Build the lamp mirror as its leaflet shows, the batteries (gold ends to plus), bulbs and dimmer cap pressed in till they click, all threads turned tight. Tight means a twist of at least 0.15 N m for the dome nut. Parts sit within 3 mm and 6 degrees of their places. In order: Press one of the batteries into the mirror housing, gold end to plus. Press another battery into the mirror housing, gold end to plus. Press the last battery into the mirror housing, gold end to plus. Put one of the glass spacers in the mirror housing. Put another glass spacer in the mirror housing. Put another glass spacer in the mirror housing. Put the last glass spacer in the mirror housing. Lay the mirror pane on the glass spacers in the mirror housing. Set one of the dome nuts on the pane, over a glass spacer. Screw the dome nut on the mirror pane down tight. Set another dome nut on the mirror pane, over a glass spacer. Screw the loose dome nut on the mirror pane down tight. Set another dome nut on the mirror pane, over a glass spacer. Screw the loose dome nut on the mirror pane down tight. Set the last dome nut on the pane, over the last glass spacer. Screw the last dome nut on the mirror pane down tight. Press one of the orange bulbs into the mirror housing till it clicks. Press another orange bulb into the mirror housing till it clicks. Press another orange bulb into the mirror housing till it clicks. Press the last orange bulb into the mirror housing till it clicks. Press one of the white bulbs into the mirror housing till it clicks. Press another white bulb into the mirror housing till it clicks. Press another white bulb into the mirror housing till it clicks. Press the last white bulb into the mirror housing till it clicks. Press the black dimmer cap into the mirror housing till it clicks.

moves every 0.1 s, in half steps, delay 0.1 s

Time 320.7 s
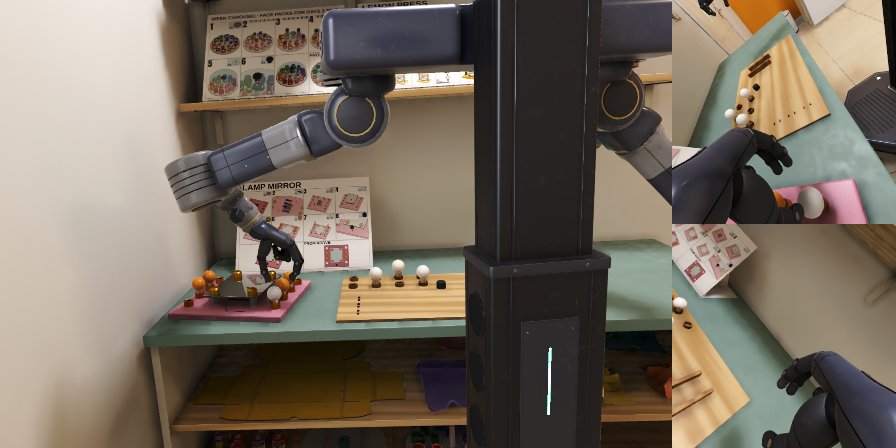C511 R628547567496599513468486594050t515514624i524579626m506579625r490541566l478539560e661550482 L461586555499600500401499484042t515482624i524425625m506426625r490460561l479461556e433520480

L598494530500488498500e505506530
L598500530502486500500r500500502l500500502e508508535
L598500530502486500500r500499501e510508539
L598498530502488500500r500499501l500500501e513506547
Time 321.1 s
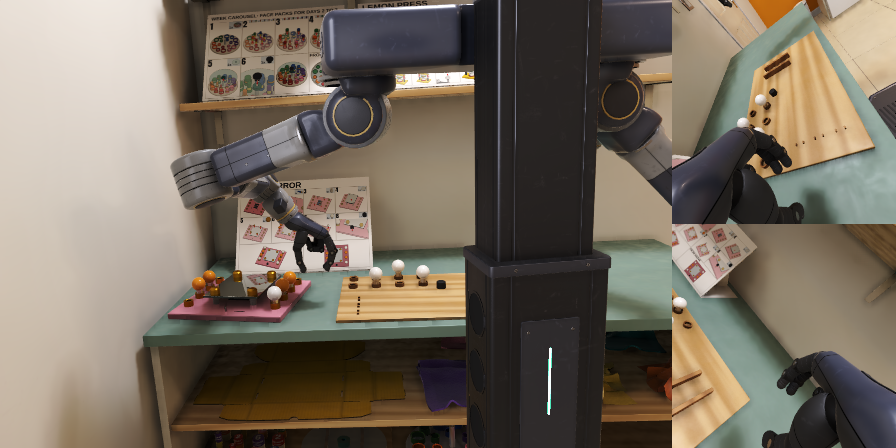C511 R628548568495599513468486594050t515514624i524579626m506579625r490541566l478539560e661550482 L480585561499600499403499475042t515482624i523425625m506425625r490461564l478461558e434520486

L598500530502488500500r500499501e516504555
L598500530500486498500e518502558
L596498530500486498500e523500564
L596498530502488500500e527498566
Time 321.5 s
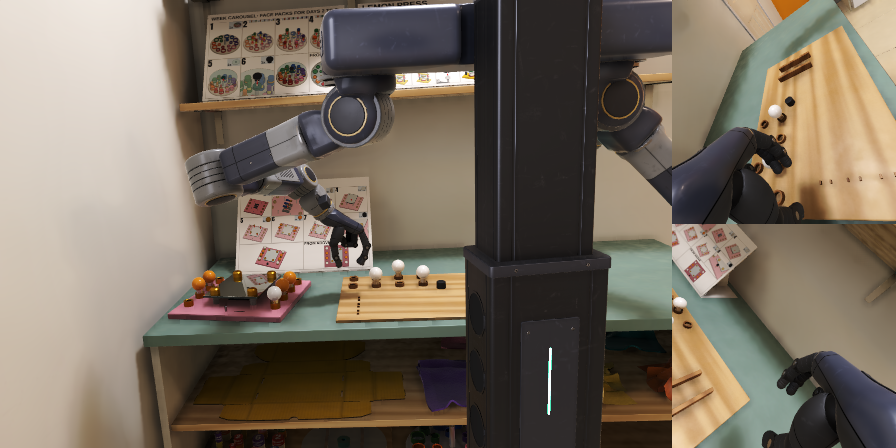C511 R628547567496599513468486594050t515514624i524579626m506579625r490541566l478539560e661550482 L502585568499600499406499466042t515481624i523425625m506425625r490460566l478461559e437521498

L596500530502488500500e533498569
L598500530502486500500e540494572
L596500530502486500500e548496571
L596498530502486498500e553498569
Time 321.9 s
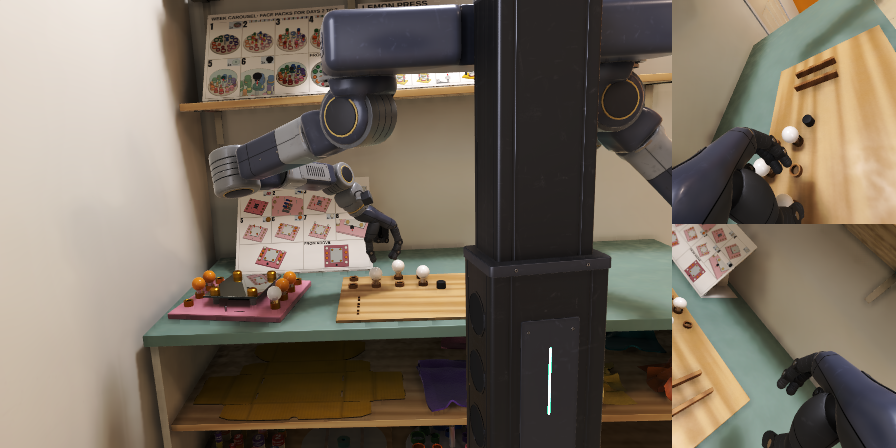C511 R628547567495599513468486594050t515514624i524579626m506579625r490541566l478539560e661550482 L523585576499600499410499457042t515481624i523425625m506425625r490460566l478461559e445520514

L593498528502488498500e557498564
L577498524502492500500e554498555
L558498518e544500540
L531498509500498500500
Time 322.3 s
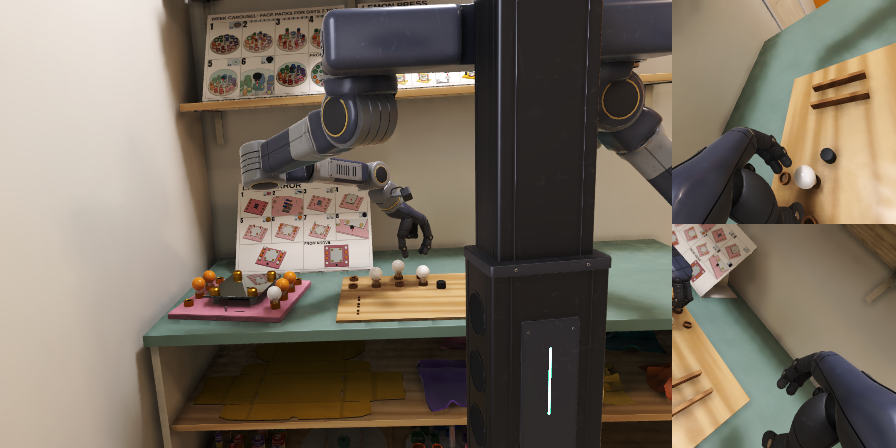C511 R628548568495599513468486594050t515514624i524579626m506579625r490541566l478539560e661550482 L543585582500600500414499450042t515481624i523425625m506425625r490460566l478461559e457519528

L508498501
hold
hold
hold
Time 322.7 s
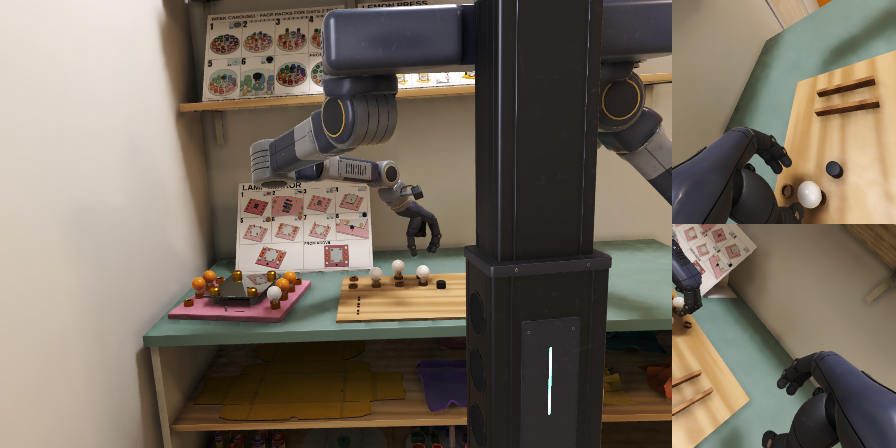C511 R628547567495599513468486594050t515514624i524579626m506579625r490541566l478539560e661550482 L547585584499600499414499449042t515481624i523425625m506425625r490460566l478461559e460519531

hold
L498500498
hold
L498500498
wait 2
L498518496
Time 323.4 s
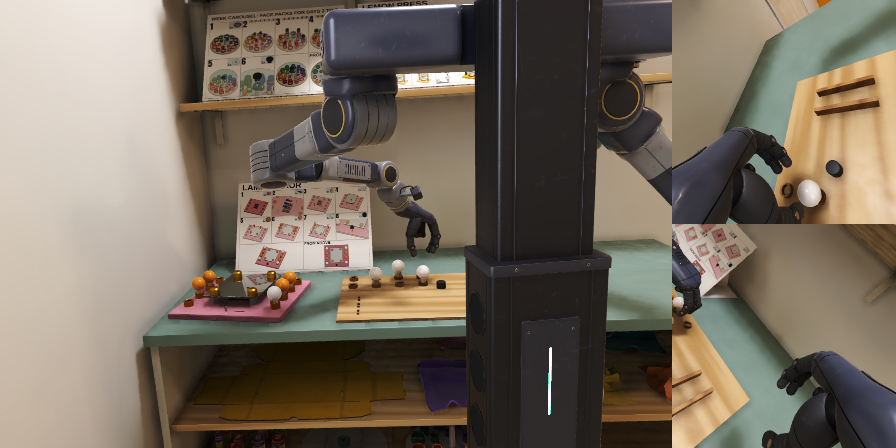C511 R628548567495599513468486594050t515514624i524579626m506579625r490541566l478539560e661550482 L547585584499600500414499449042t515481624i523425625m506425625r490460566l478461559e460519530

L497538494
L497544494
L498542496502500500500t500496500i500503500m500504500
L498534496i500504500m500505500e506514497
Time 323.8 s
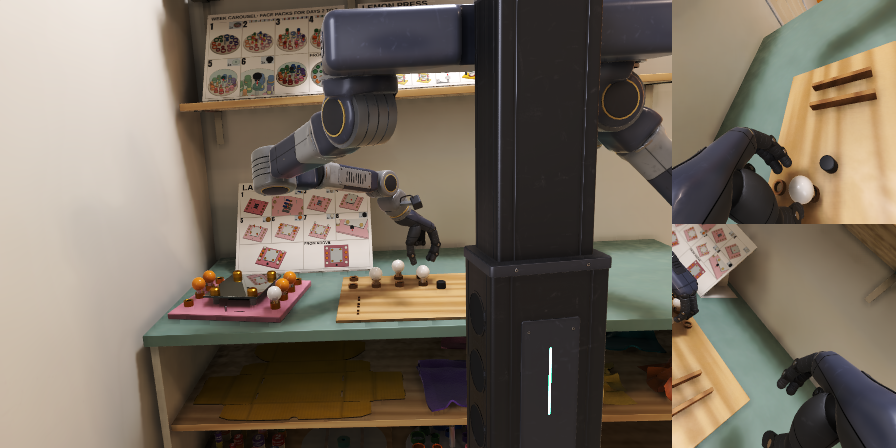C511 R628548567495599513468486594050t515514624i524579626m506579625r490541566l478539560e661550482 L547592583499600500414499449042t515481624i523425625m506425625r490460566l478461559e461523529

L500522498t500496500
L500510498t500497500i500504500m500505500
Lt500497500i500504500m500505500
Lt500497500m500505500
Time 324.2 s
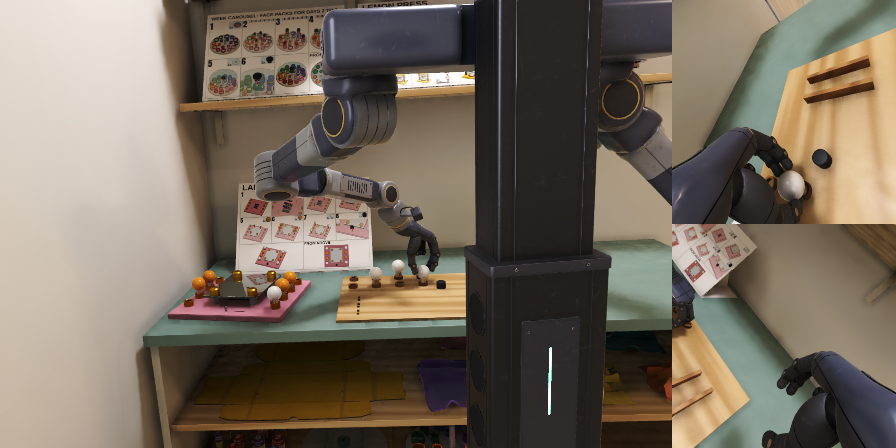C511 R628548567495599513468486594050t515514624i524579626m506579625r490541566l478539560e661550482 L546597583500600500414500449032t515477624i523430625m506431625r490460566l478461559e462525529

Lt500501500i500504500m500499500
Lt499500500i500499500m500501500
Lt501487497i500505499m500507498r500500499l501500499
L500498498t502473492i499510497m500513495r500500497l501500497
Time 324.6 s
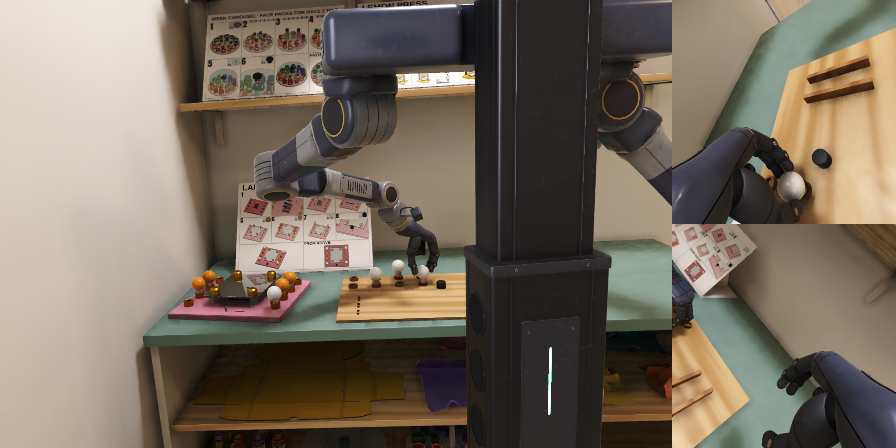C511 R628548567495599513468486594050t515514624i524579626m506579625r490541566l478539560e661550482 L546597583500600500414500449032t515478624i523432625m506432625r490460566l478461559e461525529

L500494498i499511497
L500482498i498512497m499513495r500500497
L494470501r500500497l501500498
L475462507l501499498
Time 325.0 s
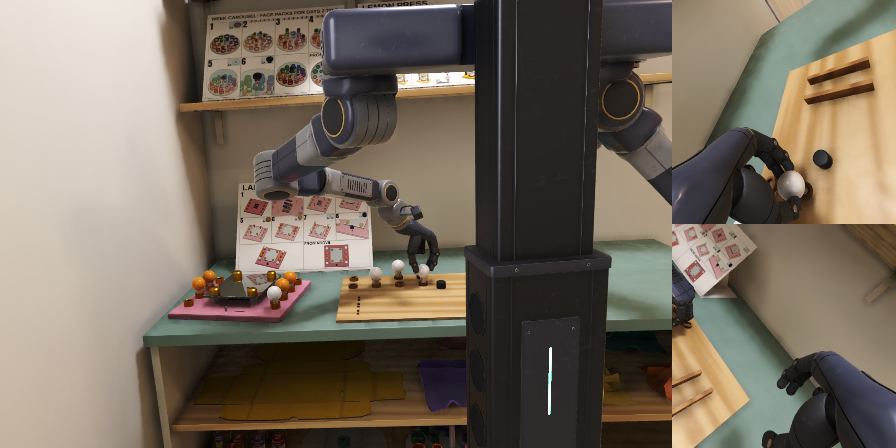C511 R628548567495599513468486594050t515514624i524579626m506579625r490541566l478539560e661550482 L547596583500600500414500449027t515474624i524433625m506433625r490460563l479461557e461525529

L451462515r500500497l500499498
L425472528r500500497l500500498e467488477
L405486534e467496471
L397492537r500499497l500500498e473504471
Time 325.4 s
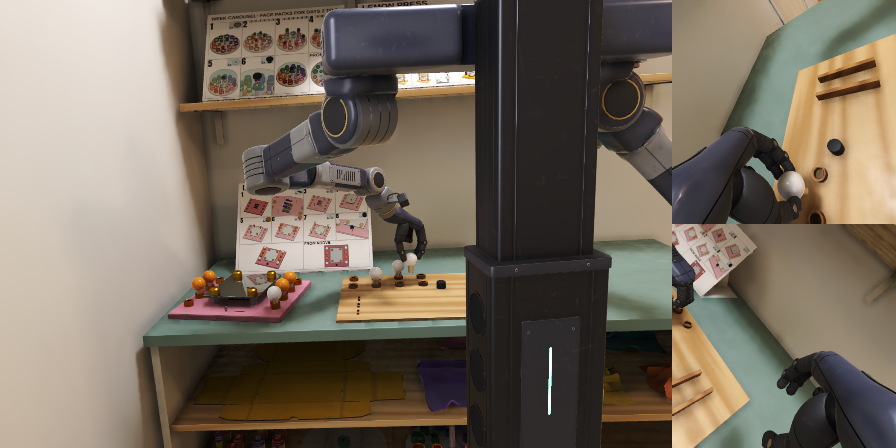C511 R628548567495599513468486594050t515514624i524579626m506579625r490541566l478539560e661550481 L536588587499600500414500449027t515475624i523433625m506433625r490460560l479460554e456522526

L397498533e479510472
L394500527500498500500e479506472
L394500521r499499499l500499499e481504474
L393498513e481504472
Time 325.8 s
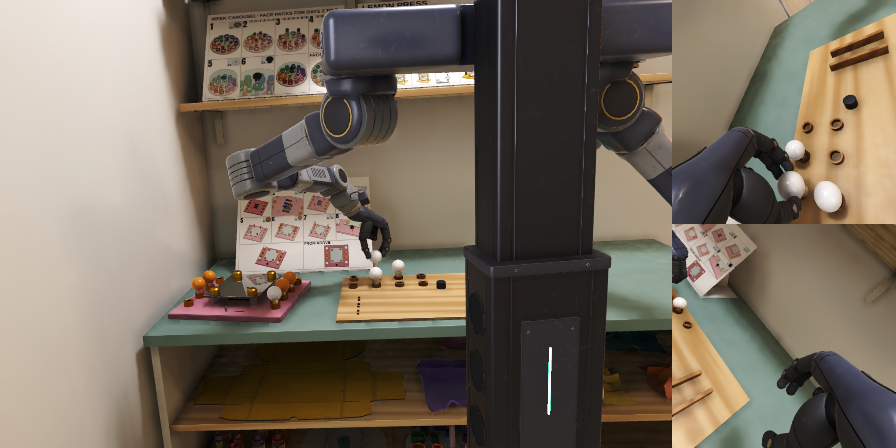C511 R628548568495599513468486594050t515514624i524579626m506579625r490541566l478539560e661550482 L513588595500600500414500448027t515475624i523433625m506433625r491459557l479460552e450523519

L392498507e483504476
L392498503r500499499l500499499e486502477
L391500499e488500481
L391500493e488498483
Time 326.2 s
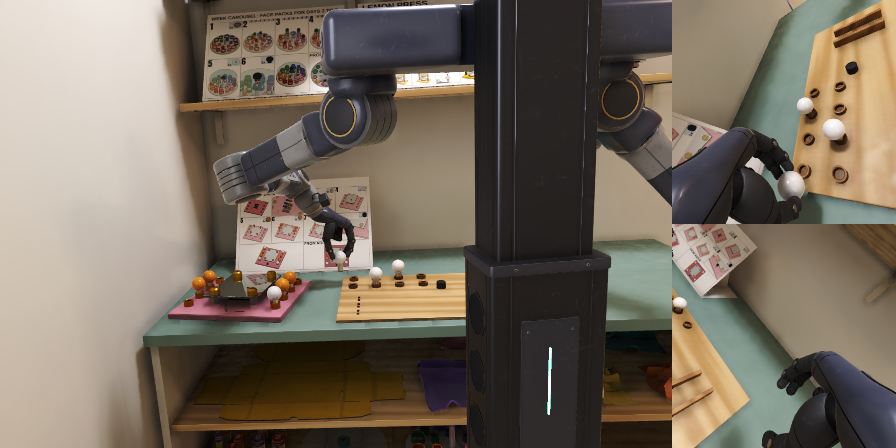C511 R628547567495599513468486594050t515514624i524579626m506579625r490541566l478539560e661550481 L486587597500600501415500448027t515475624i523433625m506433625r490458556l478459551e445523511

L394498491500498500500e489494487
L411498491
L431498491
L463498494
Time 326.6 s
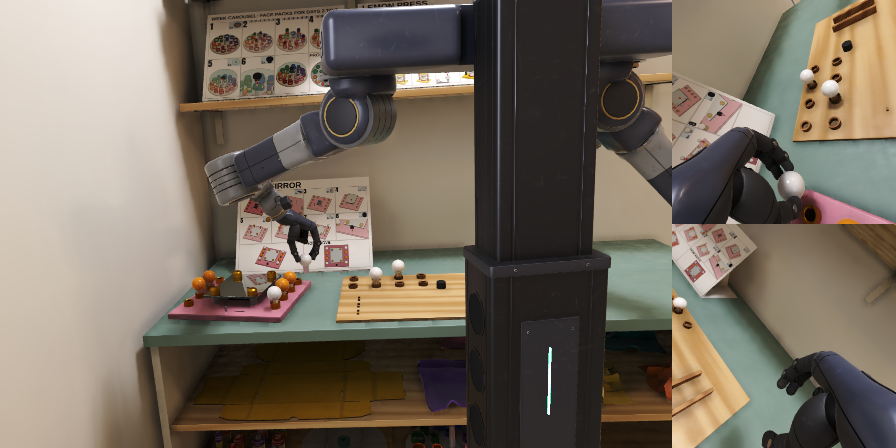C511 R628547567495599513468486594050t515514624i524579626m506579625r490541566l478539560e661550481 L467588596500600501415501447027t515475624i523433625m506433625r490458556l478458551e443523509

hold
hold
L502498500
hold
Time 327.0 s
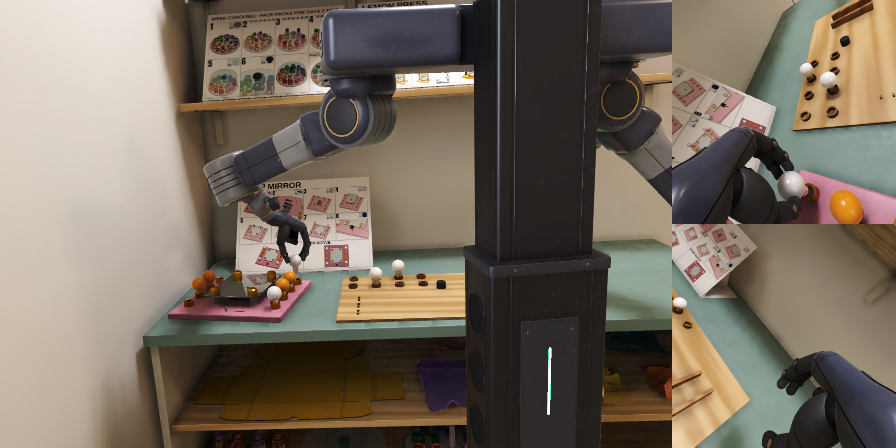C511 R628547567495599513468486594050t515514624i524579626m506579625r490541566l478539560e661550482 L462588595500600500415500447027t515475624i523433625m506433625r490458556l478458551e443523509

L500506498
L502518500498500500500
L504522500
L502518500
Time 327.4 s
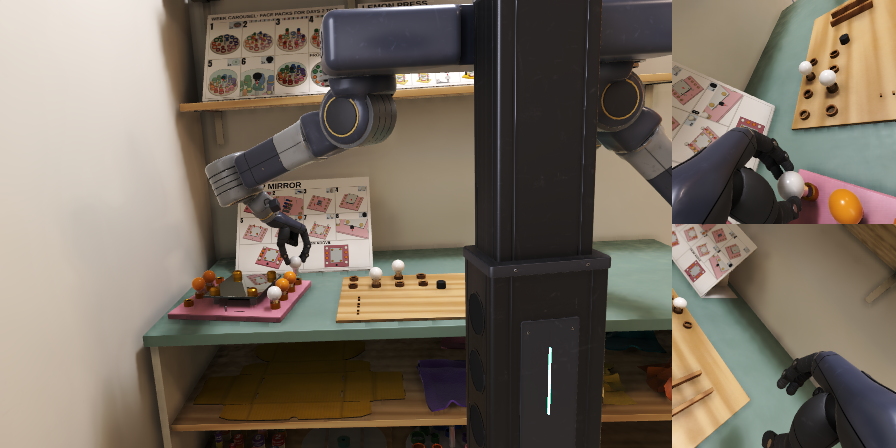C511 R628547567495599513468486594050t515514624i524579626m506579625r490541566l478539560e661550482 L462590595500600500415500447027t515475624i523433625m506433625r490458556l478458551e444524510

L500514498
L502510498
L502506498
hold
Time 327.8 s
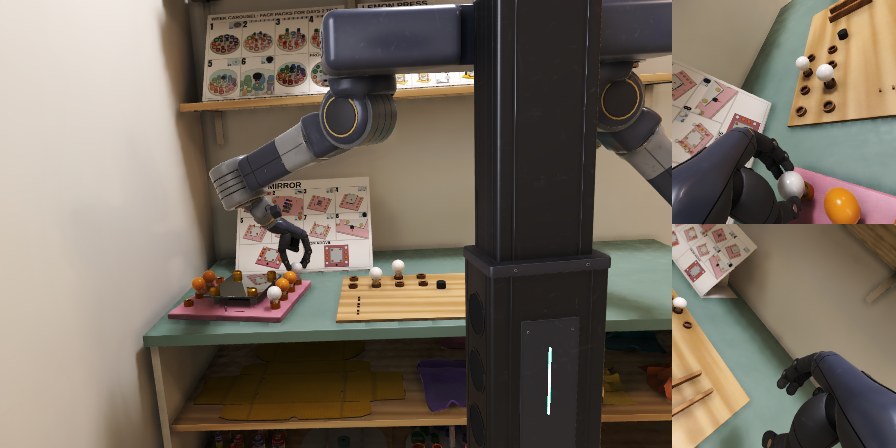C511 R628547567495599513468486594050t515514624i524579626m506579625r490541566l478539560e661550481 L463593595500600499415500447027t515475624i523433625m506433625r490458556l478458551e445526510

hold
L500498498
hold
L500504498
L500512498
L502518498
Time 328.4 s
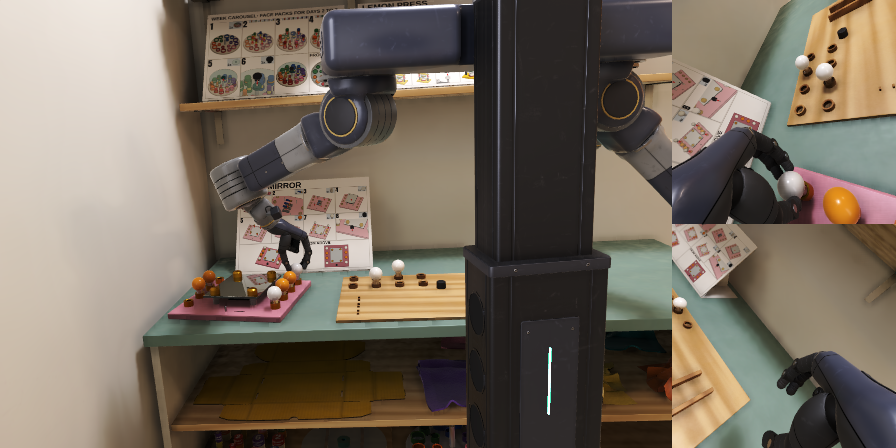C511 R628547567495599513468486594050t515514624i524579626m506579625r490541566l478539560e661550482 L462595595500600499415500447027t515475624i523433625m506433625r490458556l478458551e446526511

L502518498
L500526496t502473492i499514496m500514495r500499500
L500532496t502470489i498515495m500515494
L500534498t504466487i498516495m500517493
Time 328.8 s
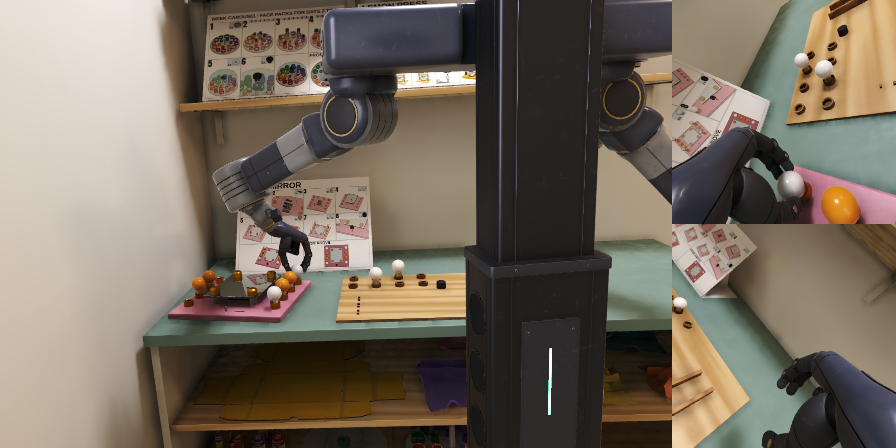C511 R628547567495599514468486594050t515514624i524579626m506579625r490541566l478539560e661550482 L462595595500600500415500447027t515475624i523433625m506434625r490458556l478458551e446527511

hold
hold
L500532496
hold
hold
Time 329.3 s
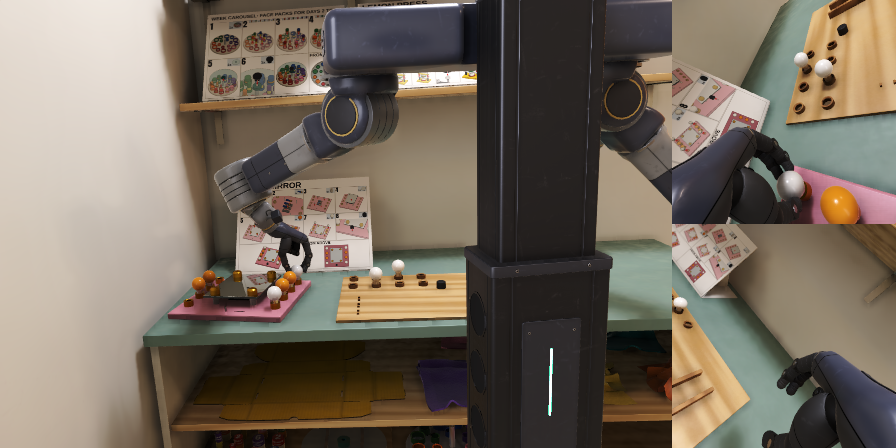C511 R628547567495599514468486593050t515514624i524579626m506579625r490541566l478539560e661550482 L463596596500600501415500447026t515475624i524434625m506434624r490457556l478458551e447527512

L500518498t501482495i499508498m500508497
L500506498t501500500i500501500m500501500e496494500
L500502500t500502500i500499500m500499500
L500500498t500502500i500497500m500497500
L500494496t499502500i500496500m500496500
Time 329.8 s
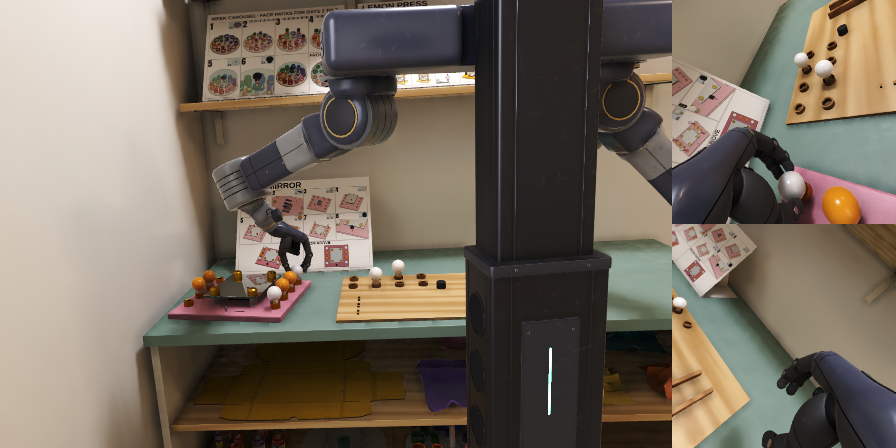C511 R628548568495599513468486594050t515514624i524579626m506579625r490541566l478539560e661551482 L463596596500600499415499447030t516478624i524433625m506434625r490457556l478458551e446526512

L504484496t499499500i500499500m500499500
L516462498500496500500t499504500i500495500m500494500r500501502l500501501
L532446499500490500500t500503500r500502506l501502505
L562454502500480502500r500501505l500501504
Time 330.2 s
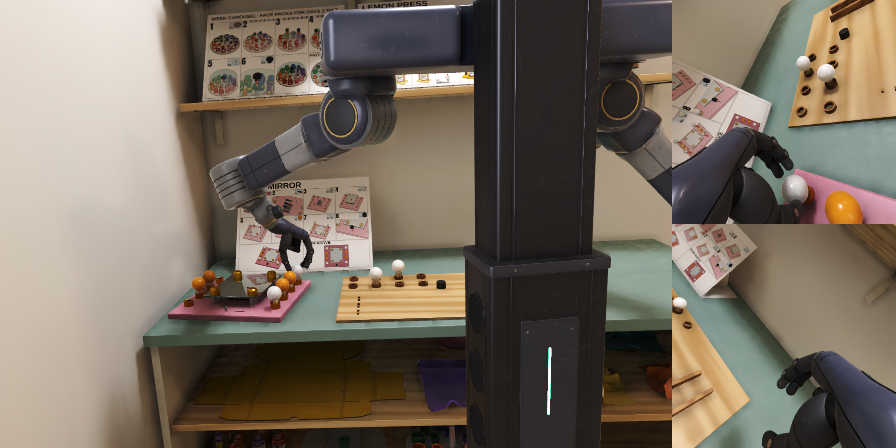C511 R628547567495599513468486594050t515514624i524579626m506579625r490541566l478539560e661550482 L464592596500600499416500446034t515479624i524430625m506431625r490457556l478458551e445525510

L593472504500472500500i500498501m500497501r500501503l501502504e489484489
L607484505502468500500r500502504l501502503e494482503
L607494505502468500500l501501503e501482514
L609500503500468498500e509478529
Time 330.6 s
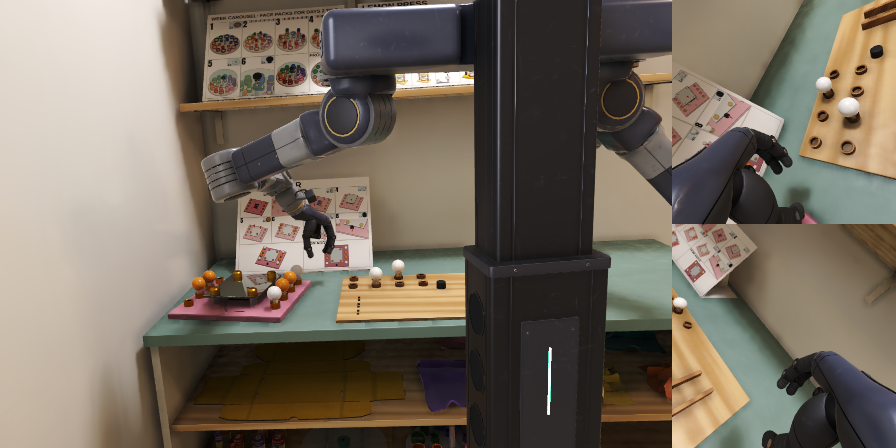C511 R628547567496599513468486594050t515514624i524579626m506579625r490541566l478539560e661550482 L482585597499600500428499431042t515482624i524425626m506425625r490459562l479461556e442521508

L607500505500466498500r500500502e517472545
L607498505502466500500l500500501
L609498505502468500500r500499501l500500501
L609498503500468498500l500500501
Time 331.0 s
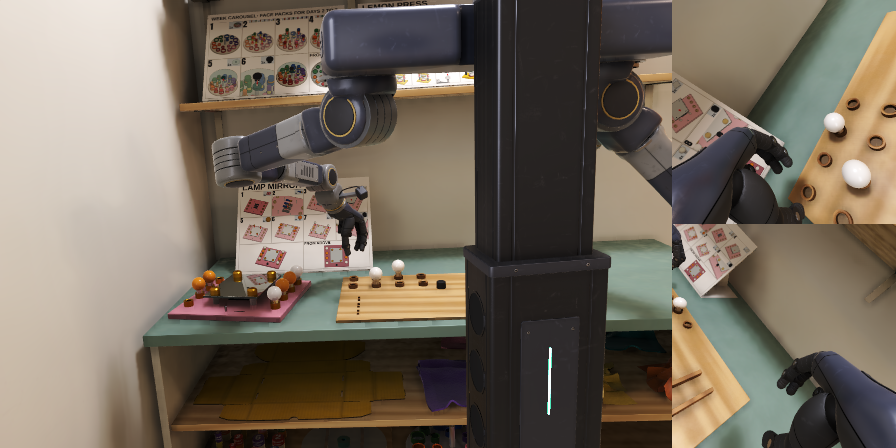C511 R628548567495599513468486594050t515514624i524579626m506579625r490541566l478539560e661550482 L505585599499600500446499416043t515482624i524425626m506425625r490461565l479461558e445515517

L603500503500468498500
L587498505500476500500e557516548
L567498503502488500500e548506539
L536500500
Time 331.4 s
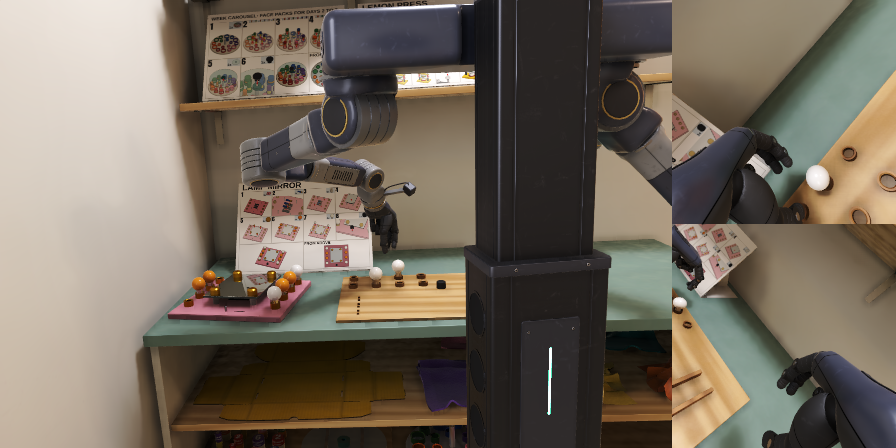C511 R628547567495599513468486594050t515514624i524579626m506579625r490541566l478539560e661550482 L528585600500600499465499406043t515482624i524425626m506425625r490460566l479461559e457518528

hold
hold
L498498498
L498502498
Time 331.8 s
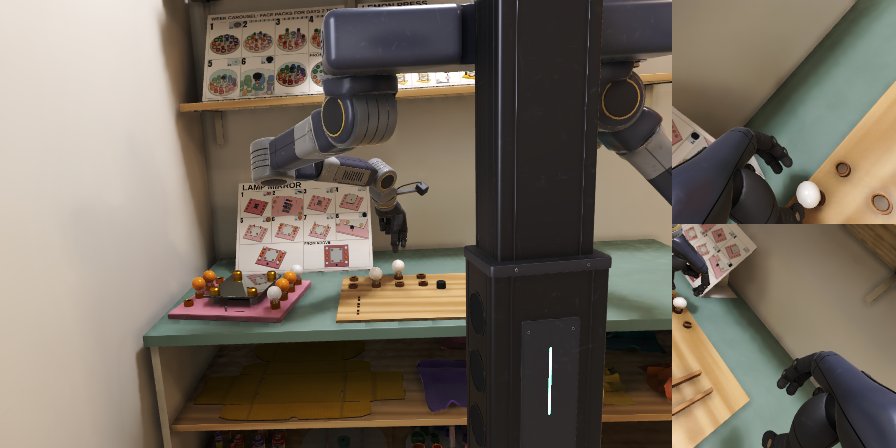C511 R628547567495599513468486594050t515514624i524579626m506579625r490541566l478539560e661550481 L533585600500600500467500406043t515482624i524425626m506425625r490460566l479461559e460518531

L498518496
L495536494
L494544497
L496544496t500496501i500506500m500505500
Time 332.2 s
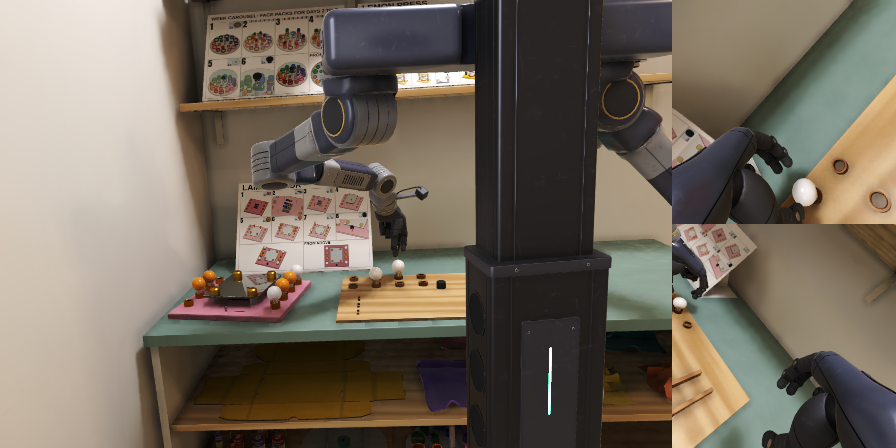C511 R628548567495599513468486594050t515514624i524579626m506579625r490541566l478539560e661550481 L532589600500600500467500406043t515482624i524425626m506425625r490460566l479461559e460521530

L500534498i500507500
L500522498t500496501i500507500m500505500
L500510498500498500500t500495500i500507500m500505500
Lt499494500i500507500m500505500
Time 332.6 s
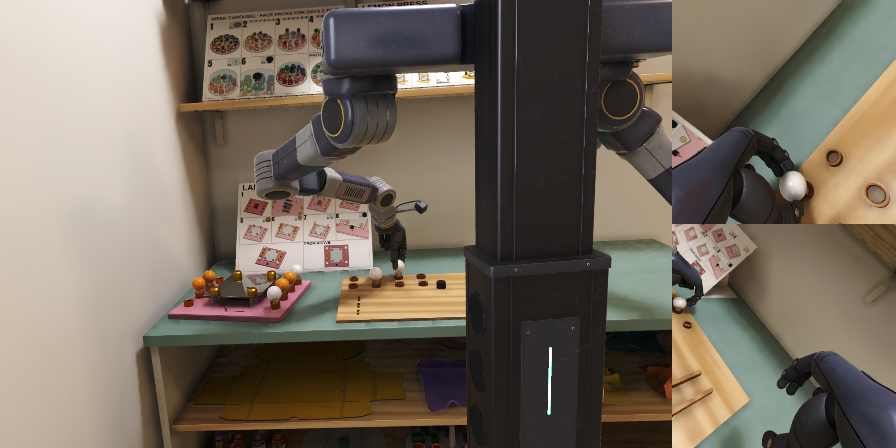C511 R628548567495599513468486594050t515514624i524579626m506579625r490541566l478539560e661550481 L532597600500600500467500406034t516479625i524431626m506429625r490460566l479461559e462525529

L498498498500500500500t500499499i499502499m500505499
Li499501499m500506500
Lt501489498i499508498m500503499
Lt502475494i498514497m500508497r500500498l500499498
